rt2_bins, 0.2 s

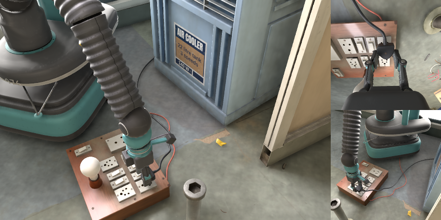R 373 525 130, 0 0 -100, 71 70 0, 37. Camera 847 764 909, -68 -23 -70, -29 96 -4

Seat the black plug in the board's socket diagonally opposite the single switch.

0 129 128 124 128 128 128 254
